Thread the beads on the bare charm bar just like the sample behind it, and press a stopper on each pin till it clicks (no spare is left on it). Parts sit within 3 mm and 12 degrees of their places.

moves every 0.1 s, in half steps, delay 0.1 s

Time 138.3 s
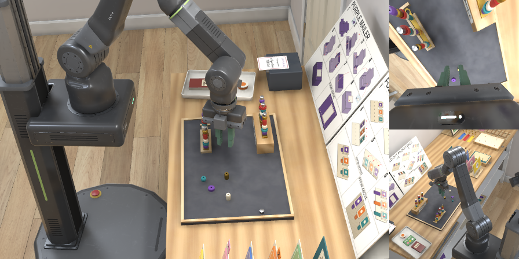C539 R508785575500600501594500466021e463655614

R543528407498478499500
R541528408499478498500
R541528408499478498500
R542528410498480499500
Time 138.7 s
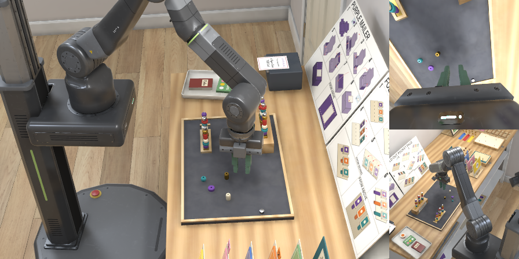C539 R518792554500600501598501482021e472668601

R539524415498482501500
R531518433500484500500
R522514452499488498500
R510506476
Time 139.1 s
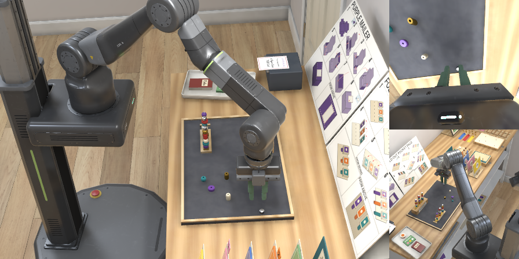C539 R527797536499600501600501496021e478682590

hold
hold
hold
hold
